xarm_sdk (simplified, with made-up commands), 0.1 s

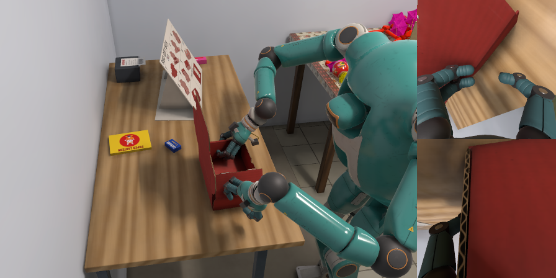R 508 -139 24, 68 3 -73, -2 100 2, 5, tips 0 -12 128, 12 10 129, -12 11 130. L 492 145 73, 21 -55 -81, -56 61 -56, 38, tips 0 28 130, 12 -27 130, -12 -27 131. Base. Camera 674 889 915, -10 -78 -62, -99 13 0
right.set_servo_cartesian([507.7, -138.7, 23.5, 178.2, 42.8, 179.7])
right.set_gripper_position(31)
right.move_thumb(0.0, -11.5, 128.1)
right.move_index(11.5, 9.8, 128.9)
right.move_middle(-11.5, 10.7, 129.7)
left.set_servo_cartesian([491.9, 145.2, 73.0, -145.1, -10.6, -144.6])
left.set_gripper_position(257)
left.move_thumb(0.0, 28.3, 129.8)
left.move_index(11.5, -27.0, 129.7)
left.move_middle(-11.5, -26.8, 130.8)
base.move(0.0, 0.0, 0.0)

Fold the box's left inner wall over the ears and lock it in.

right.set_servo_cartesian([507.1, -139.2, 15.1, 178.2, 44.0, 179.5])
right.set_gripper_position(0)
right.move_thumb(0.0, -2.6, 122.5)
right.move_index(11.5, 3.6, 125.7)
right.move_middle(-11.5, 2.6, 125.4)
left.set_servo_cartesian([505.7, 115.1, 80.3, -140.6, 8.2, -162.1])
left.move_index(11.5, -27.9, 129.8)
left.move_middle(-11.5, -26.8, 131.2)
base.move(0.1, -0.1, 0.0)
